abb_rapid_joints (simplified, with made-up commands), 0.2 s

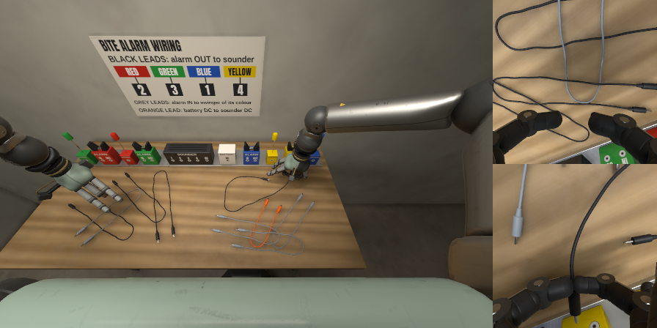R joints 103 35 -123 105 -59 2 89, 524 -187 71, 6 4 -100, 36 93 6, 0, tips 0 -10 129, 23 88 141, 0 6 131, -23 78 145. L joints 123 87 -128 100 -78 7 -27, 427 521 129, 8 -13 -99, 64 77 -5, 23, tips 0 22 129, 23 -101 131, 0 -19 131, -23 -101 131. Torso joints 791. Base. Head 0 52. Camera 130 2 661, 62 0 -79, 0 -100 0
T_ROB_R: MoveAbsJ [103.4,34.9,-123.5,104.5,-59.1,1.7,88.6], v10, fine, tool0;
T_ROB_R: g_MoveTo 0.0;
T_ROB_R: Set_thumb [0.0,-10.4,128.8];
T_ROB_R: Set_index [23.0,88.3,140.5];
T_ROB_R: Set_middle [0.0,5.5,130.8];
T_ROB_R: Set_ring [-23.0,77.6,145.3];
T_ROB_L: MoveAbsJ [122.9,86.9,-127.9,100.1,-78.4,7.0,-26.7], v10, fine, tool0;
T_ROB_L: g_MoveTo 23.4;
T_ROB_L: Set_thumb [0.0,21.7,128.8];
T_ROB_L: Set_index [23.0,-100.6,131.0];
T_ROB_L: Set_middle [0.0,-19.4,130.6];
T_ROB_L: Set_ring [-23.0,-100.6,131.0];
Set_torso [791.3];
Set_base [0.0,0.0,0.0];
Set_head [-0.1,51.7];

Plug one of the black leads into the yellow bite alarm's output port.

T_ROB_R: MoveAbsJ [104.3,37.6,-126.5,100.2,-57.7,7.1,68.1], v200, fine, tool0;
T_ROB_R: Set_thumb [0.0,4.5,118.7];
T_ROB_R: Set_index [23.0,88.7,140.2];
T_ROB_R: Set_middle [0.0,-18.4,112.7];
T_ROB_R: Set_ring [-23.0,77.4,145.4];
T_ROB_L: MoveAbsJ [122.8,86.8,-127.9,100.0,-78.3,7.1,-26.7], v10, fine, tool0;
T_ROB_L: Set_thumb [0.0,22.2,128.6];
T_ROB_L: Set_index [23.0,-103.6,128.1];
T_ROB_L: Set_middle [0.0,-19.7,130.7];
T_ROB_L: Set_ring [-23.0,-103.6,128.1];
Set_head [-0.2,51.8];
